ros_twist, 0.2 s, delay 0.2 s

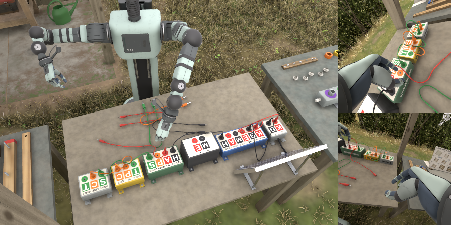R 350 -368 255, 5 53 -85, 99 -10 0, 14, tips 12 21 104, 13 58 105, 6 36 62, -8 34 55. L 632 93 173, -15 -24 -96, -95 30 7, 14, tips 12 -20 105, 13 -58 105, 6 -36 62, -8 -34 55. Base. Camera 1264 117 1238, -58 3 -81, 5 100 0

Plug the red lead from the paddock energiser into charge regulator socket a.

right_twist: {linear: {x: 0.000, y: 0.000, z: 0.000}, angular: {x: 0.00, y: 0.00, z: 0.00}}
right_gripper: {position: 0.014}
right_thumb: {thumb_x: 0.000, thumb_y: 0.000, thumb_z: 0.000}
right_index: {index_x: 0.000, index_y: 0.000, index_z: 0.000}
right_middle: {middle_x: 0.000, middle_y: 0.000, middle_z: 0.000}
right_ring: {ring_x: 0.000, ring_y: 0.000, ring_z: 0.000}
left_twist: {linear: {x: -0.015, y: -0.012, z: 0.003}, angular: {x: -0.51, y: -0.01, z: 0.42}}
left_gripper: {position: 0.014}
left_thumb: {thumb_x: 0.000, thumb_y: 0.000, thumb_z: 0.000}
left_index: {index_x: 0.000, index_y: 0.000, index_z: 0.000}
left_middle: {middle_x: 0.000, middle_y: 0.000, middle_z: 0.000}
left_ring: {ring_x: 0.000, ring_y: 0.000, ring_z: 0.000}
cmd_vel: {linear: {x: 0.000, y: 0.000}, angular: {z: 0.00}}
